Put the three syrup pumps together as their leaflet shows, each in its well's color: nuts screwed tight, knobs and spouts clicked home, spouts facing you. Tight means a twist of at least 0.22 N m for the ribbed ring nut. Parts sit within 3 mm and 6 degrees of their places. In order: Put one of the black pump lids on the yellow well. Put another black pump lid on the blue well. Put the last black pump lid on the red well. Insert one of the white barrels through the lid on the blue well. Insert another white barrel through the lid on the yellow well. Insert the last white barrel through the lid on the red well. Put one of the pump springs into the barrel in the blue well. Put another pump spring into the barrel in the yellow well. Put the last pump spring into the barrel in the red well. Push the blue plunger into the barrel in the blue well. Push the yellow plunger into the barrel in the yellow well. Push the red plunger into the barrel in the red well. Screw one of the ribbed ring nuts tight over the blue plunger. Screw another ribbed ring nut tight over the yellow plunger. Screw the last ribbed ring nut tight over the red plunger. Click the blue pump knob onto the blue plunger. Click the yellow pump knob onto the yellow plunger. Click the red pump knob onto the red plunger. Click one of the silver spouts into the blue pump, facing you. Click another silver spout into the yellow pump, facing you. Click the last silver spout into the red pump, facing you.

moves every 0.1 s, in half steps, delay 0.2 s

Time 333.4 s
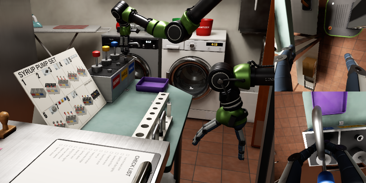C520 R479586656502600498474498403000t500489645i512496640m488514646e544550594 L560621455475597506593525475126t500575645i512426647m488426647e638545431

R499502492510506500500
R501508492
R503516496
R503520496t500509497i500502501m500481492
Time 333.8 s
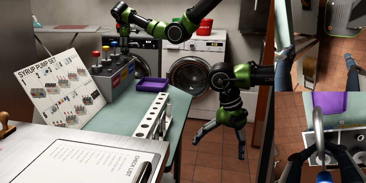C520 R479586655502600501472502404000t500489645i512496640m488514646e544551593 L560621455476597506593525475126t500575645i512426647m488426647e638545431

R502518498
hold
R500504498
hold
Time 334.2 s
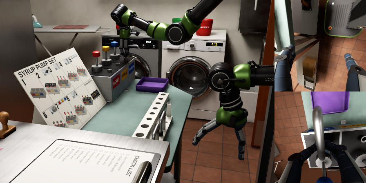C520 R479589655502600502472503404000t500490645i512496640m488514647e544552592 L560621455475597506593525475126t500575645i512426647m488426647e638545431

Rt500507497m500482492
Rm500483492
Ri500503502m500483493
Rt500506498
Rt500506497i500503501
hold
R501496496
